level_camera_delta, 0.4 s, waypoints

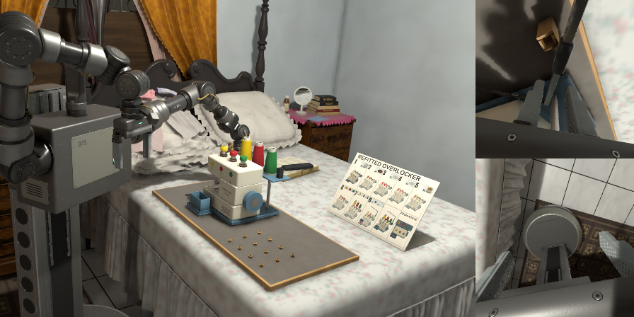R -266 416 1238, 0 100 0, -45 0 -89, 110. L 65 746 2057, 9 93 -37, 99 -12 -6, 28. Base. Camera 1529, 2 30 95, 100 -7 0

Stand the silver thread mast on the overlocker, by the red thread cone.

R501500500 L503530489501500500500 B500500500
